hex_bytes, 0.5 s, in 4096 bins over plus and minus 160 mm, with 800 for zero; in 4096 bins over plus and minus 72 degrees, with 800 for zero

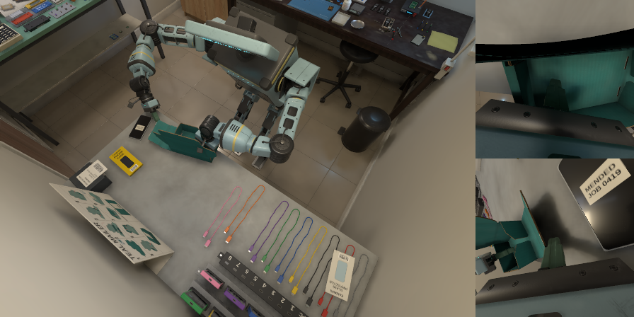R -421 1003 698, 31 74 -60, -64 63 45, 0. L -166 1017 550, -21 98 0, -81 -17 57, 0. Base. Camera 1883, -1 90 44, 100 1 0

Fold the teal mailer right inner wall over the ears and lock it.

8DE86A7C880E7E07DCFFF7FF8008008008087DAFF2800801801
